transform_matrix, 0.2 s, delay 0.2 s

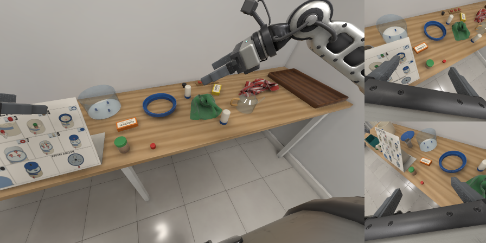R 451 -214 387, 46 63 -63, 76 -64 -8, 110. L 476 273 365, 58 -45 -68, -62 -79 0, 110. Base. Camera 117 -23 575, 66 -20 -73, -29 -96 0
right matrix: 0.453 0.763 0.462 0.451 0.440 -0.642 0.628 -0.214 0.776 -0.081 -0.626 0.387; gripper: 0.110
left matrix: 0.536 -0.617 0.576 0.476 -0.418 -0.787 -0.454 0.273 0.733 0.002 -0.680 0.365; gripper: 0.110
base: 0.000 0.000 0.000

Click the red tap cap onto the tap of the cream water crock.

right matrix: 0.515 0.654 0.554 0.471 0.431 -0.757 0.492 -0.257 0.741 -0.015 -0.671 0.370
